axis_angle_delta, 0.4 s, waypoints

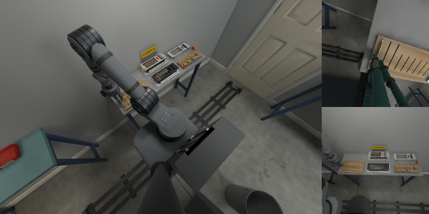R 516 117 38, 0 0 -100, 87 -49 0, 19. Base. Camera -14 130 799, 32 -27 -91, -64 -77 0

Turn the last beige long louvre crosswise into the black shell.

position: 0.0 0.0 -1.2; rotation: 0.35 0.22 -0.91 0.4; gripper: 0.0
